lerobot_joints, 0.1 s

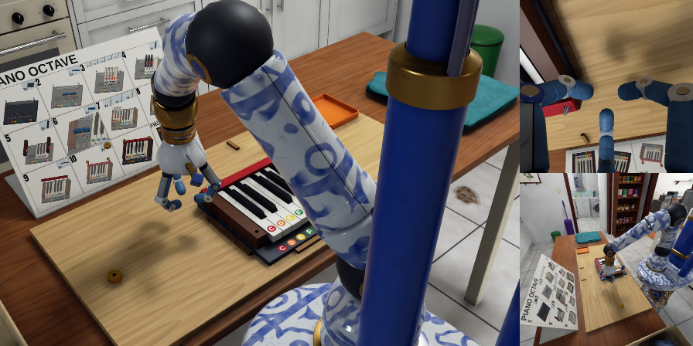R joints -39 30 -45 109 28 50 -64, 497 25 87, 3 0 -100, 72 70 2, 31, tips 0 -24 132, 20 12 132, -20 12 132. Torso joints 477. Base. Camera -242 447 765, 62 -51 -59, -65 -76 -2
{"j1.pos": -38.8, "j2.pos": 30.4, "j3.pos": -44.9, "j4.pos": 109.2, "j5.pos": 28.1, "j6.pos": 50.0, "j7.pos": -64.4, "grip.pos": 22, "thumb_x.pos": 0.0, "thumb_y.pos": -24.4, "thumb_z.pos": 132.1, "index_x.pos": 19.8, "index_y.pos": 11.5, "index_z.pos": 132.1, "middle_x.pos": -19.9, "middle_y.pos": 11.8, "middle_z.pos": 132.3, "t1.pos": 477.1, "forward.pos": 0.0, "left.pos": 0.0, "turn_left.pos": 0.0}

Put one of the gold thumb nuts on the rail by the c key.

{"j1.pos": -43.8, "j2.pos": 29.4, "j3.pos": -41.1, "j4.pos": 109.1, "j5.pos": 25.3, "j6.pos": 49.9, "j7.pos": -69.8, "grip.pos": 23, "thumb_x.pos": 0.0, "thumb_y.pos": -24.3, "thumb_z.pos": 132.7, "index_x.pos": 21.4, "index_y.pos": 12.2, "index_z.pos": 132.6, "middle_x.pos": -20.5, "middle_y.pos": 11.6, "middle_z.pos": 132.7, "t1.pos": 476.7, "forward.pos": 0.0, "left.pos": 0.1, "turn_left.pos": 0.0}
